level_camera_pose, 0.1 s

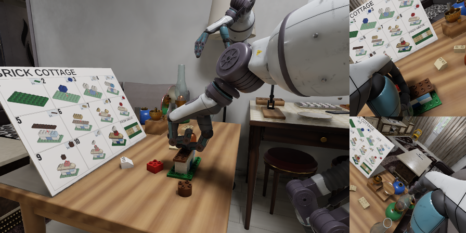R 180 -72 979, 0 100 0, -100 0 8, 119, tips 21 -14 152, 30 130 154, 6 130 155. L 36 213 511, 0 100 9, 96 2 -28, 0, tips 23 -49 130, 28 -63 132, 9 -54 85. Camera 1024, 0 23 97, 100 -1 0
R545482495500600500400500508119t500500500i500500500m500500500 L509553378500600509596502472000t500500500i500500500m500500500

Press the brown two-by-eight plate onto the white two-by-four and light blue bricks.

R544482495500600500400500508119 L509558377501600508596501472000t504480491i504517492m500500496
